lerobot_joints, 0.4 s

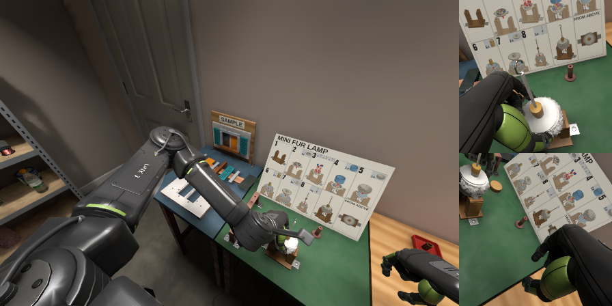R joints 56 82 -64 135 -113 54 -155, 373 -247 174, -1 0 -100, 85 53 -1, 15, tips 15 26 124, 15 68 125, 7 44 74, -10 40 66, -22 39 59. L joints 87 27 -115 128 -154 71 -47, 393 -7 114, 4 -39 -92, -100 -8 -1, 32, tips 15 -13 124, 15 -77 125, 6 -44 64, -10 -42 57, -21 -41 52. Torso joints 451. Base. Camera 100 38 634, 71 37 -61, 46 -89 0
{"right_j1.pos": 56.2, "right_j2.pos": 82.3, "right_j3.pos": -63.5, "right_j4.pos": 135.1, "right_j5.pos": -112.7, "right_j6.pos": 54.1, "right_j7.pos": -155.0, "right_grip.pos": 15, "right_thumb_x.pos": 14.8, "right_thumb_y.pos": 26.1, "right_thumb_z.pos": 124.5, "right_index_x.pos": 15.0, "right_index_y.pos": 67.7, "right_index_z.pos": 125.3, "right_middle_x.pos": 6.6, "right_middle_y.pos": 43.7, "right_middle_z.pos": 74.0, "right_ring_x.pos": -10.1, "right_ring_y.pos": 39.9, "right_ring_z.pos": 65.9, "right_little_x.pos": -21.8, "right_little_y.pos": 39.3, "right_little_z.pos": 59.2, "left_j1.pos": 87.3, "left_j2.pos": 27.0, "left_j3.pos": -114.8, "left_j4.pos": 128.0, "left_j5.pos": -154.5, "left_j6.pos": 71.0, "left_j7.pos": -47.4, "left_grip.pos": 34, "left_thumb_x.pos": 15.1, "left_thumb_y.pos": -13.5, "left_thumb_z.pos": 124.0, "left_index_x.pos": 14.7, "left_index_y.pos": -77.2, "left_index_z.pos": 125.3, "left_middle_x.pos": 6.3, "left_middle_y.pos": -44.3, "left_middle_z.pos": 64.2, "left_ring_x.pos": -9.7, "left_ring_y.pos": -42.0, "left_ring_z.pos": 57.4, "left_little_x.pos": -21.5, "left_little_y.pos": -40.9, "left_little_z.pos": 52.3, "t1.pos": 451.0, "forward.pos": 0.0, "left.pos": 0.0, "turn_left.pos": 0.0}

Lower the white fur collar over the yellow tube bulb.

{"right_j1.pos": 56.2, "right_j2.pos": 82.3, "right_j3.pos": -63.5, "right_j4.pos": 135.1, "right_j5.pos": -112.7, "right_j6.pos": 54.1, "right_j7.pos": -155.0, "right_grip.pos": 15, "right_thumb_x.pos": 14.8, "right_thumb_y.pos": 26.2, "right_thumb_z.pos": 124.4, "right_index_x.pos": 15.0, "right_index_y.pos": 68.0, "right_index_z.pos": 125.2, "right_middle_x.pos": 6.5, "right_middle_y.pos": 43.1, "right_middle_z.pos": 73.7, "right_ring_x.pos": -10.2, "right_ring_y.pos": 40.6, "right_ring_z.pos": 65.1, "right_little_x.pos": -21.6, "right_little_y.pos": 39.3, "right_little_z.pos": 59.2, "left_j1.pos": 86.9, "left_j2.pos": 26.8, "left_j3.pos": -115.0, "left_j4.pos": 127.7, "left_j5.pos": -154.9, "left_j6.pos": 71.0, "left_j7.pos": -47.2, "left_grip.pos": 18, "left_thumb_x.pos": 15.3, "left_thumb_y.pos": -20.6, "left_thumb_z.pos": 123.3, "left_index_x.pos": 15.5, "left_index_y.pos": -69.9, "left_index_z.pos": 124.5, "left_middle_x.pos": 6.3, "left_middle_y.pos": -44.3, "left_middle_z.pos": 64.6, "left_ring_x.pos": -10.6, "left_ring_y.pos": -41.8, "left_ring_z.pos": 57.7, "left_little_x.pos": -21.1, "left_little_y.pos": -40.5, "left_little_z.pos": 52.6, "t1.pos": 451.0, "forward.pos": 0.0, "left.pos": 0.0, "turn_left.pos": 0.0}
